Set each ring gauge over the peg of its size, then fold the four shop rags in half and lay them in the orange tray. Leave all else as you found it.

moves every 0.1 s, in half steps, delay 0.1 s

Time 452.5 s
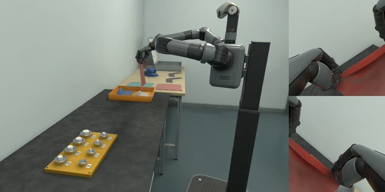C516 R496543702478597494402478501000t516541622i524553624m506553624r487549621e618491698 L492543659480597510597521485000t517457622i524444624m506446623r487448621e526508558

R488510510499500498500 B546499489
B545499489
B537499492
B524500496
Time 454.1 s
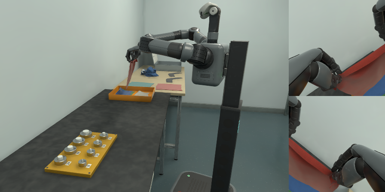C516 R478544718479598494402479505000t516541622i524553624m506553624r487549621e600491709 L473544674481598511596521482000t517457622i524444624m506446623r487448621e503508573

R498502501
hold
hold
hold
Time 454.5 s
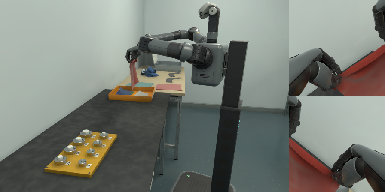C516 R478545718479598494402479505000t516541622i524553624m506553624r487549621e600491709 L473545675481598510596521482000t517457622i524444624m506446623r487448621e503508573

hold
hold
hold
hold
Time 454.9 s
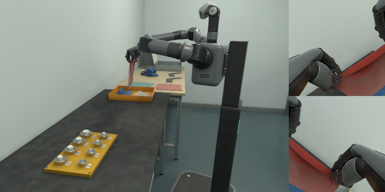C516 R478545718479598494402479505000t516541622i524553624m506553624r487549621e600491709 L473545675481598510596521482000t517457622i524444624m506446623r487448621e503508573

hold
hold
hold
hold
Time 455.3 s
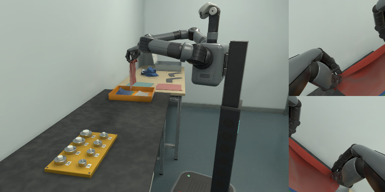C516 R478544718479598494402479505000t516541622i524553624m506553624r487549621e600491709 L473545675481598511596521482000t517457622i524444624m506446623r487448621e503508573

hold
hold
hold
hold
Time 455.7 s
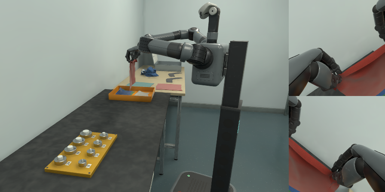C516 R478545718479598494402479505000t516541622i524553624m506553624r487549621e600491709 L473545675481598511596521482000t517457622i524444624m506446623r487448621e503508573

hold
hold
hold
hold
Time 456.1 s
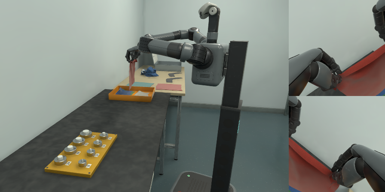C516 R478545718479598494402479505000t516541622i524553624m506553624r487549621e600491709 L473545675481598510596521482000t517457622i524444624m506446623r487448621e503508573

hold
hold
hold
hold
